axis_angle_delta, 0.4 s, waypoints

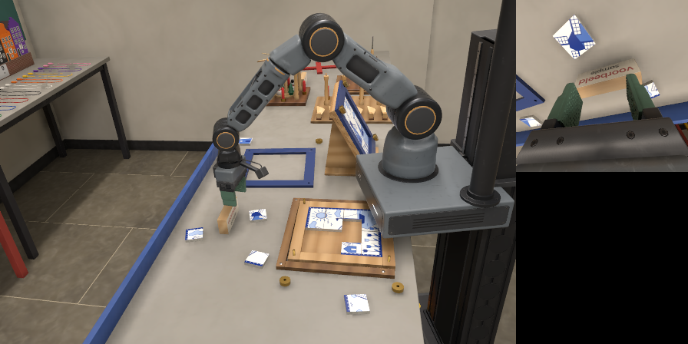R 544 -8 98, 0 -1 -100, 38 93 -1, 62. Base. Camera 459 1056 775, 1 -87 -50, -100 4 -9

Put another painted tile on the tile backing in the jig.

position: 12.6 4.5 -2.8; rotation: 0.02 0.00 1.00 23.8
base: 0.0 0.0 0.0
